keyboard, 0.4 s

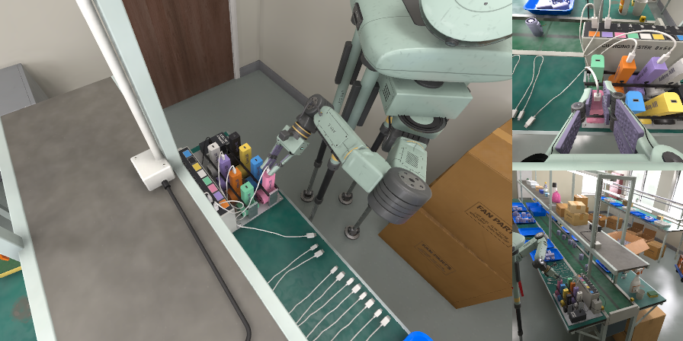R 50 730 522, -59 69 -41, -60 -3 80, 17. Base. Camera 928, 0 82 57, 100 0 0

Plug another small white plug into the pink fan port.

> d5 r6 w4 z3
